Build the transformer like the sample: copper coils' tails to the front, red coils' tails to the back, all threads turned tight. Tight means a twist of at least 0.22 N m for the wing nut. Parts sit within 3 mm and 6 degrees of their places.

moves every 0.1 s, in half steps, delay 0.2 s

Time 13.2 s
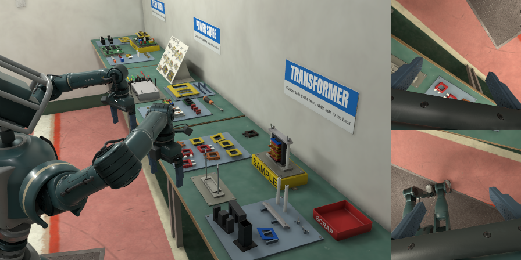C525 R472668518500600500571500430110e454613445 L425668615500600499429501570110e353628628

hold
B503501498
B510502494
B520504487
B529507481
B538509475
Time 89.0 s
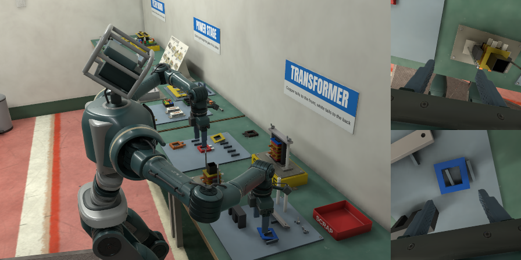C525 R550727534500600501519501402076e503662475 L498701642500600500538500408071e455642703

L457528595500496500500
L457528595
L456528593
L454528594501498502500
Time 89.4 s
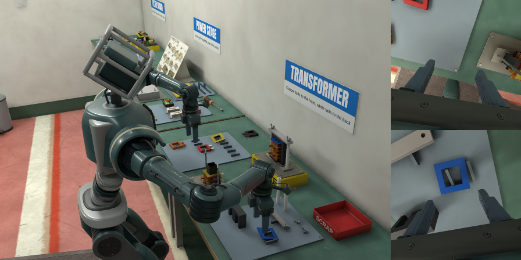C525 R550727534500600501519501402076e503662475 L489707663500600499540499408071e434647714

L456528593502496499500
L458528593
L457532595500498500500
L459538590501498502500
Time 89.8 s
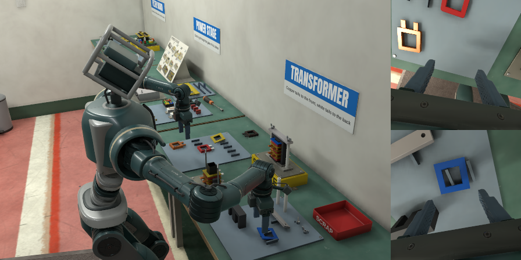C525 R550727534500600501519501402076e503662475 L479713684500600500542500409071e412652718

L462548581501498502500
L468554568500498500500
L480550544
L491540521502498499500
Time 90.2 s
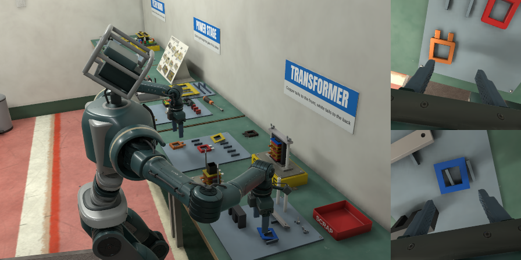C525 R550727534500600501519501402076e503662475 L470722704500600499543500410071e397656717

L498522507
hold
hold
hold
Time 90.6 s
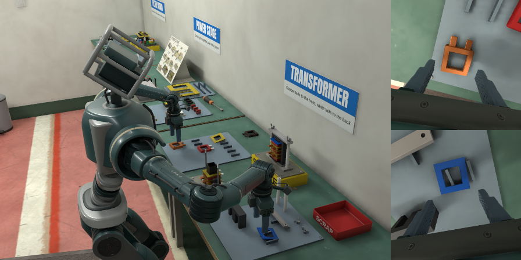C525 R550727534500600501519501402076e503662475 L467731711500600500544500410071e395657716

hold
L499512498
L499526498
L500536500
L502538499
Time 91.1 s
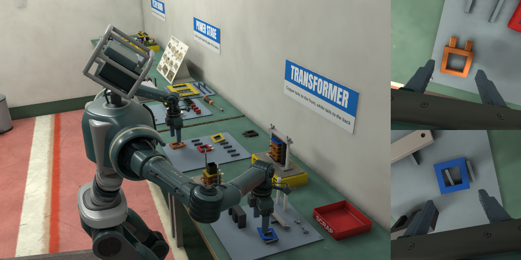C525 R550727534500600501519501402076e503662475 L467733711500600500544500410071e395657716

L502532499e515500505
L500524500e510496503
L500512500
hold
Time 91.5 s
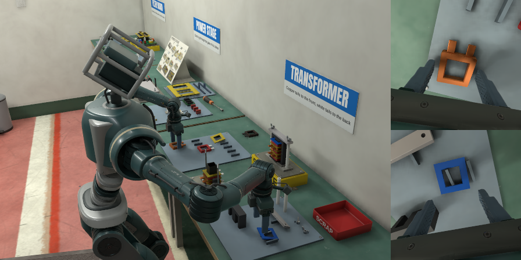C525 R550727534500600501519501402076e503662475 L467740711500600500544500410071e398658717

hold
L500500500500500500475
hold
hold
hold
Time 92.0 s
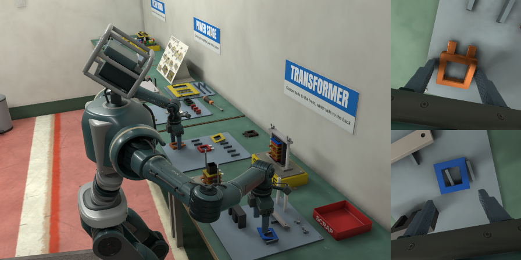C525 R550727534500600501519501402076e503662475 L467741710500600500544500410069e399657717

hold
hold
L500478500500504500500
L500458496500512500500
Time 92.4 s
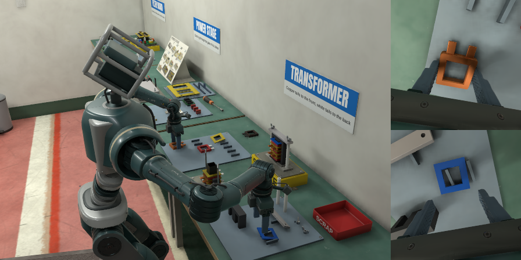C525 R550727534500600501519501402076e503662475 L467741711500600500544500410058e399657717

L506454470500534500500
L513456444500556500500
L518464429500566500500
L520472422498570501500
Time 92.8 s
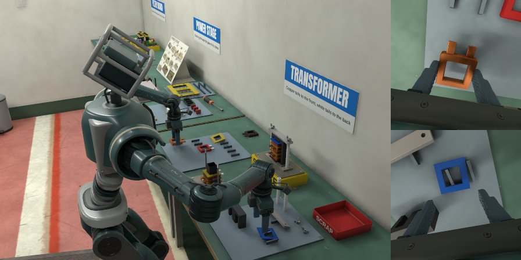C525 R550727534500600501519501402076e503662475 L468733706500600500527500404058e397657717

L520476418498570501500
Re499500498 L520476418500568500500e552488506
L520478418500568500500
L520478418500570500500
